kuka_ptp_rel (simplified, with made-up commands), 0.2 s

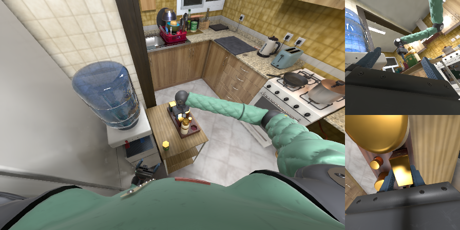R joints 47 39 -73 112 55 -91 50, 623 -101 113, 0 0 -100, -31 95 0, 42. L joints -31 0 0 91 147 -91 -6, 328 128 16, 41 -54 73, -18 -84 -52, 110. Torso joints 845. Base. Head -4 54. Camera 130 -7 831, 58 -4 -81, -7 -100 0

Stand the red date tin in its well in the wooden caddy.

R: PTP_REL {A1 -0.74, A2 -0.17, A3 -0.33, A4 -0.95, A5 -0.85, A6 0.97, A7 -0.48}
R: GRIP(32.0)
